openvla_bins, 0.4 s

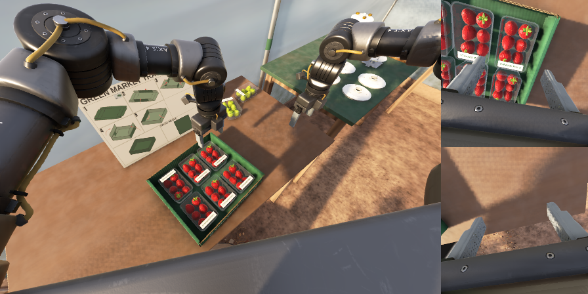R 315 -113 693, 0 58 82, 81 -47 34, 91. L -34 -37 636, 0 57 82, 71 -58 41, 83. Base. Camera 662, 0 -58 -82

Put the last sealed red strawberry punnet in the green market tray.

128 128 128 128 128 128 211 128 127 126 128 128 128 192 128 128 128
